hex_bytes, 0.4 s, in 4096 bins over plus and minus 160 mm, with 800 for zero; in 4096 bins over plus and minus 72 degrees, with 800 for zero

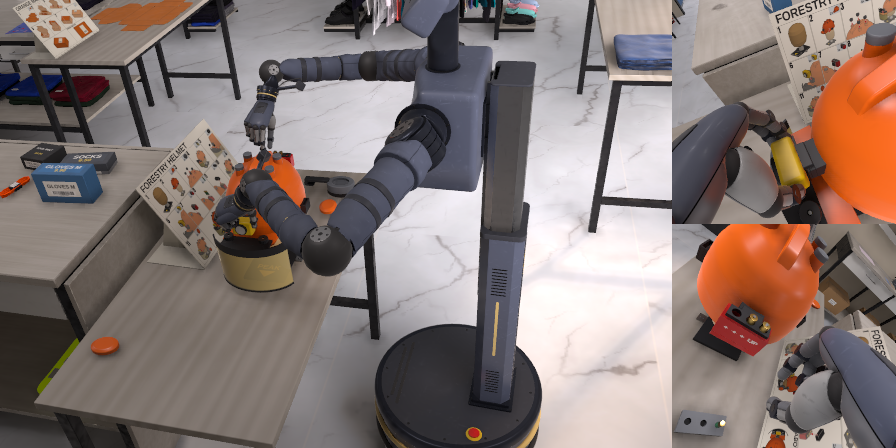R -289 918 1706, -4 100 -7, -36 -8 -93, 11, tips 15 28 124, 16 65 125, 6 44 75, -10 40 66, -21 39 59. L -321 927 1335, 11 93 36, 97 -1 -26, 47, tips 14 -17 124, 24 -79 125, 5 -79 125, -10 -43 56, -22 -42 51. Base. Camera 1163, -5 58 81, 100 9 0

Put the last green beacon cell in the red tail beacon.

7B5702D5A8057FA8CCE12800800800800800800800800800800800800800800800800800800800800800AA1800800800800800800800800800800800800800800800800800800
